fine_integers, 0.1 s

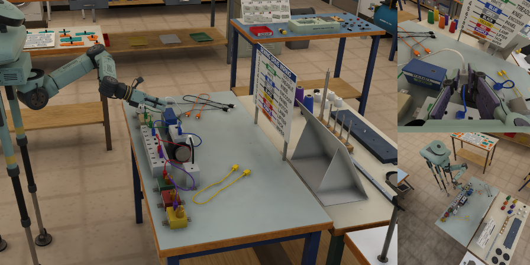R 797 -192 182, 90 4 -44, 21 -92 34, 18. Base. Camera 636 -2020 1060, 16 86 -49, 99 -17 1
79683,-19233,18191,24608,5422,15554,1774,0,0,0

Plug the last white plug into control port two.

77737,-19500,18191,24706,3851,17116,829,8,4,0
